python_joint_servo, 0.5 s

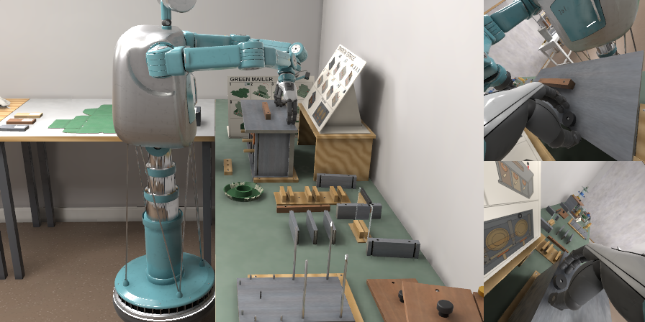R joints 101 6 -108 70 86 -109 153, 514 -125 223, 0 -1 -100, -4 -100 1, 50, tips 14 14 124, 24 79 125, 6 79 125. L joints 89 23 -87 58 122 -87 -90, 514 122 223, 1 1 -100, 54 84 1, 50, tips 16 -15 124, 24 -79 126, 6 -80 125. Torso joints 375. Base. Camera 238 -2033 788, 5 93 -36, 100 -4 2
right.servo_j([1.761, 0.104, -1.892, 1.225, 1.501, -1.909, 2.676])
right.gripper.move(0.050)
right.move_thumb(0.014, 0.014, 0.124)
right.move_index(0.024, 0.079, 0.125)
right.move_middle(0.006, 0.079, 0.125)
left.servo_j([1.556, 0.407, -1.515, 1.007, 2.124, -1.527, -1.566])
left.gripper.move(0.050)
left.move_thumb(0.016, -0.015, 0.124)
left.move_index(0.024, -0.079, 0.126)
left.move_middle(0.006, -0.080, 0.125)
torso.move(0.375)
base.move(0.000, 0.000, 0.000)

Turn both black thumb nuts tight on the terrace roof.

right.servo_j([1.909, 0.125, -1.938, 1.328, 1.616, -1.906, 2.662])
right.move_thumb(0.015, 0.014, 0.125)
right.move_index(0.024, 0.080, 0.125)
left.servo_j([1.633, 0.505, -1.486, 1.199, 2.148, -1.488, -1.350])
